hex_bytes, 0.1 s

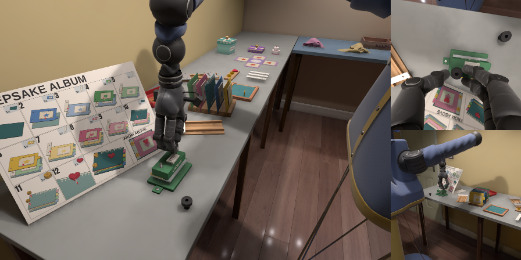R -59 413 589, 0 100 1, -36 1 -93, 26, tips 0 -25 177, 15 24 178, -15 24 178. Base. Camera 509, 1 54 84, 100 -1 0

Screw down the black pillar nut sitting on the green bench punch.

7FC7FE8037FC80A5B1D2380080080080080C7FD800800800800800800
